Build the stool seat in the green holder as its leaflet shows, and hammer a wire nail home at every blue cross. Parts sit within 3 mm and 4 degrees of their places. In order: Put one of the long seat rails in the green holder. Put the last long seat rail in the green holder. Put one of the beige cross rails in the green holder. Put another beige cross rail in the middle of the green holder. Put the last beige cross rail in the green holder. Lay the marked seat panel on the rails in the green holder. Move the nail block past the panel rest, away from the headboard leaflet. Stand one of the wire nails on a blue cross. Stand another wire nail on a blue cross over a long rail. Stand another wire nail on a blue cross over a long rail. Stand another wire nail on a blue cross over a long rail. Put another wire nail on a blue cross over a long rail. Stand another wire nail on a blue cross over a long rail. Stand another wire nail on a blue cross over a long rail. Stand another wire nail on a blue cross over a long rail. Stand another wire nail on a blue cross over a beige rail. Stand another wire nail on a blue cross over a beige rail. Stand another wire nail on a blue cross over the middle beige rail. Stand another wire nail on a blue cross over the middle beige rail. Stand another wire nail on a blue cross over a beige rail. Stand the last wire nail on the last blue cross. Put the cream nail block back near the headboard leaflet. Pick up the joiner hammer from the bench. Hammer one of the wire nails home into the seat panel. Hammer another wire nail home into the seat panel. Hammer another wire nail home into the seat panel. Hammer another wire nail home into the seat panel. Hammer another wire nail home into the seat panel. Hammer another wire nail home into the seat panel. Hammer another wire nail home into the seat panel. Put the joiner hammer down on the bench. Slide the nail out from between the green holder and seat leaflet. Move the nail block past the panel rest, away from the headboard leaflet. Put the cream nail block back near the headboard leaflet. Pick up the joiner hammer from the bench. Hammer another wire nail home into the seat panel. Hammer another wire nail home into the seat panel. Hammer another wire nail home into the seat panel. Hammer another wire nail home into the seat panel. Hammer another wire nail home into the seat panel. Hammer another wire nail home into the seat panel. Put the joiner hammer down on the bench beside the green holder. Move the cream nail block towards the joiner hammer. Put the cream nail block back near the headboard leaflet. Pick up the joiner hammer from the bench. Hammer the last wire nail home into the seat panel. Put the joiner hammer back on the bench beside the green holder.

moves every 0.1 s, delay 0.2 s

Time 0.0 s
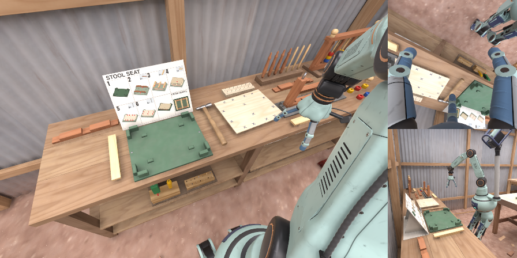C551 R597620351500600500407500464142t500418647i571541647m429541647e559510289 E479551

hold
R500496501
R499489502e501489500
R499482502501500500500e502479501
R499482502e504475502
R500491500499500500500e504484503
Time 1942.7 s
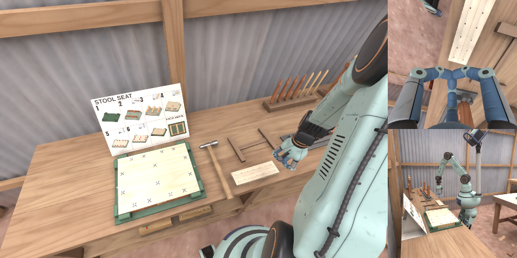C551 R597663341500600500493500600000t500493632i507504632m493503632e573524306 E484551

R500501500502500503500
R500502500504500507500
R501502500505500511500
R502503500507500514500
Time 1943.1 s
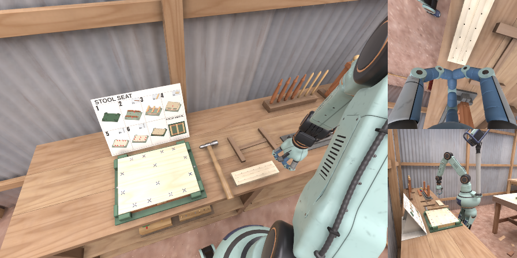C551 R596663341498600501493499600000t500493632i507504632m493503632e574524306 E484551

R502504500509500515500
R501504500509500516500
R501503501509500516500
R501504500509500516500
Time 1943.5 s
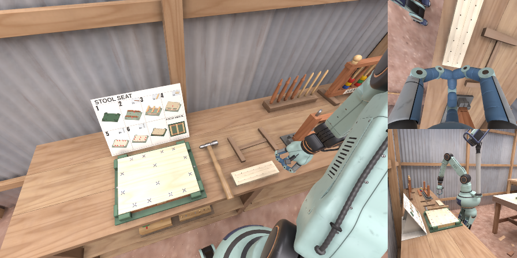C551 R596664341477596512495487599000t500493632i507504632m493503632e582526305 E484551

R502505500509500516500m506498496
R502505500509500516500
R501504500509500516500
R501504500509500516500
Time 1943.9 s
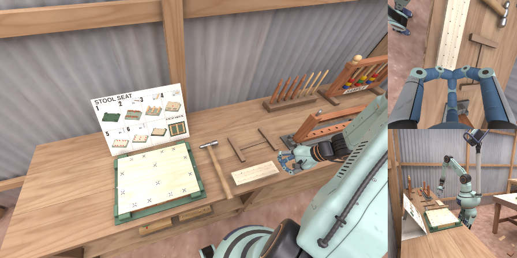C551 R596666342454586524500473596000t500493632i507504632m493503632e593532305 E484551

R501505500509500516500
R501505500509500516500
R501505500509501516500
R501505500509501516500
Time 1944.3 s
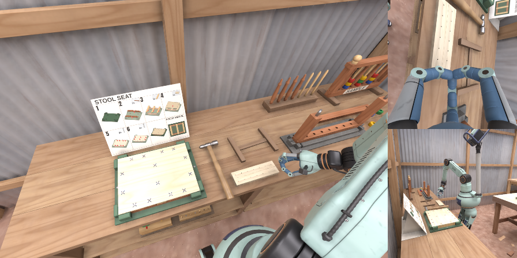C551 R596667342437571532506463593000t500493632i507504632m493503632e606543305 E484551

R501506500509500515500
R501506500509500515500
R500506500509500516500
R500506500509500516500
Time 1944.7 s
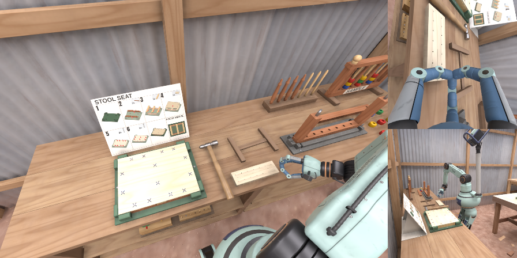C551 R596669342422546541518453586000t500493632i507504632m493503632e616556304 E484551

R500505501508500516500
R500505501508500516500
R500506500508501514500
R500506500506501511500
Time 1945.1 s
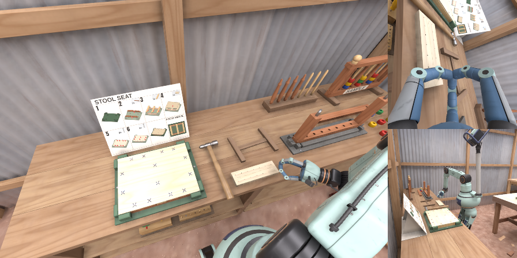C551 R596670343413521545530448580000t500493632i507504632m493503632e623573305 E484551

R499509500504500507500
R499512501
R500513501
R500512500
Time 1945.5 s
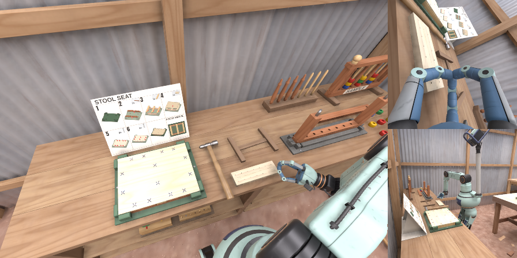C551 R596673343411505546537447576000t500493632i507504632m493503632e626586305 E484551

R500508500
hold
hold
hold
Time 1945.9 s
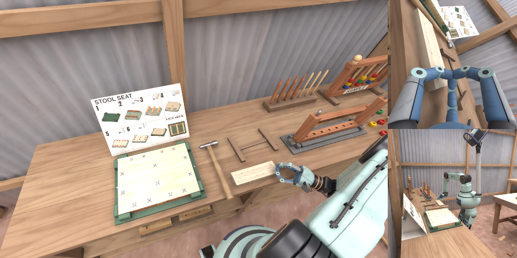C551 R596678343412505546537447576000t500493632i507504632m493503632e627591305 E484551

hold
R501500497
R501501495
R501502495
R501503496
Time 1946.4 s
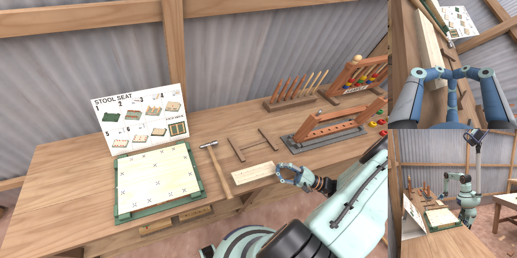C551 R596678342412505547537447576000t500493632i507504632m493503632e627591305 E484551

hold
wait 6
R500500501
R500501502
R499501502
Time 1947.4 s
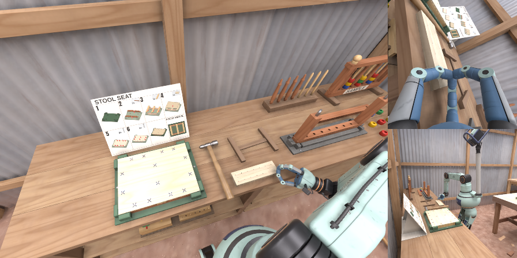C551 R596678341412505547537447576000t500493632i507504632m493503632e628592304 E484551

R499501502
R500500502
R500500502
hold
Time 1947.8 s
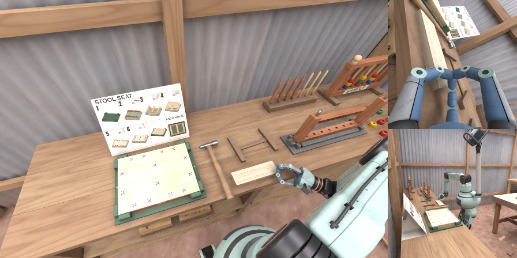C551 R596679342412505546537447576000t500493632i507504632m493503632e627593304 E484551

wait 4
Rt500502499m507499496
hold
hold
R500501500
hold
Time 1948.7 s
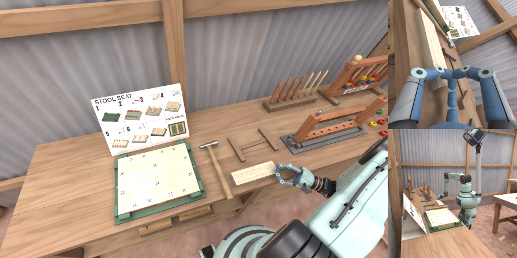C551 R596679342412505547537447576000t500494632i507504632m493503632e627593305 E484551

R499501501
R499501501
R500502500
hold
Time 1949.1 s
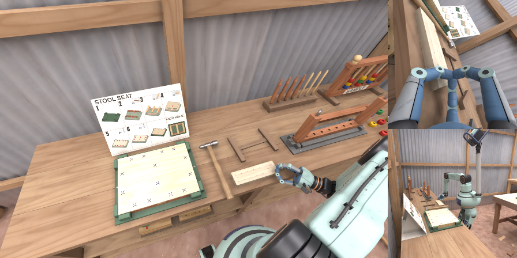C551 R596679343412505547537447576000t500494632i507504633m493504632e627593305 E484551

R500503500m504497497
R500503500
R500503500
hold
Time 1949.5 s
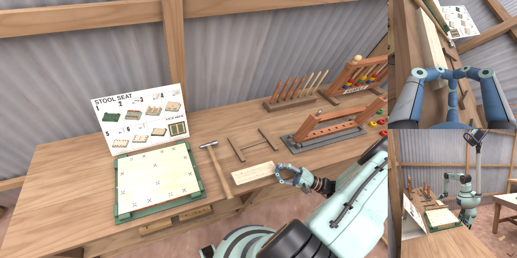C550 R596679343412505547537447576000t500494632i507504633m494505632e627593305 E484551

hold
hold
hold
hold
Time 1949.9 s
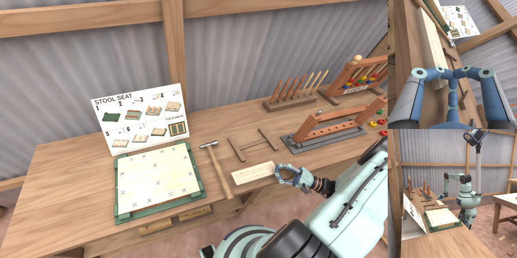C550 R596680342412505547537447576000t500494632i507505633m494505632e627593305 E484551

hold
R501501500
R501500500
R500499500
R500498500
